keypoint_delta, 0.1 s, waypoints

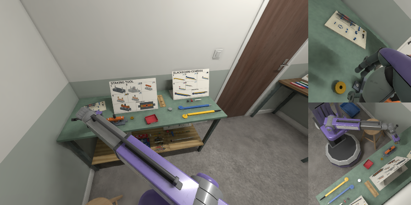R -444 663 536, 0 100 0, -18 0 98, 41, tips 15 20 122, 24 75 123, 6 76 123, -9 29 71, -18 31 63. Base. Head -10 41. Camera 1544, 0 66 76, 100 0 0

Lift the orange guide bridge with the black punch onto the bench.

R570470530501500496499500504t501500499i500500500m500500500r500502507l500500507 B500500500 E501499
